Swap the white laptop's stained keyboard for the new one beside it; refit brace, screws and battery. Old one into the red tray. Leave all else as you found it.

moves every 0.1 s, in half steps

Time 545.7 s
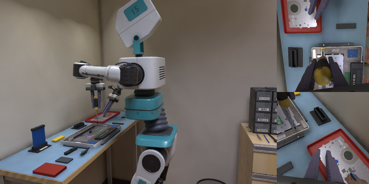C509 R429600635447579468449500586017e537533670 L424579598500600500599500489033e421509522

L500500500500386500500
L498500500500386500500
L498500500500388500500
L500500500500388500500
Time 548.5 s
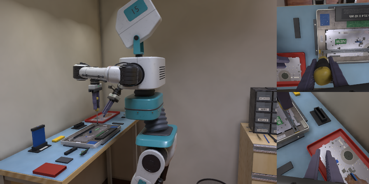C509 R429600635447579468449500586017e537533670 L424580597500600500467500406033e421512522

L500504500500614500500
L500504500500614500500
L500502500500616500500
L498502500500608500500
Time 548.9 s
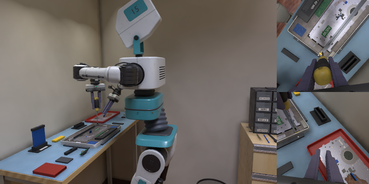C509 R429600635447579468449500586017e537533670 L424580597500600500407500464033e421512522

L500502500500566500500
L500502500500522500500
hold
hold
L500496500
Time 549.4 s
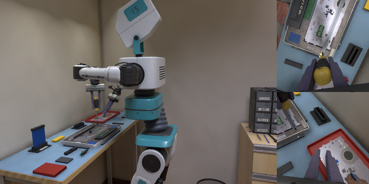C509 R429600635447579468449500586017e537533670 L424580597500600500402500482033e421512522

L500490500500492500500
L500490500500456500500
L500494500500416500500
L500498500500398500500
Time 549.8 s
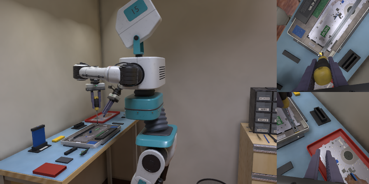C509 R429600635447579468449500586017e537533670 L424579597500600500413500451033e421511522

L500500500500396500500
L500500500500396500500
L500500500500396500500
L502500500500396500500
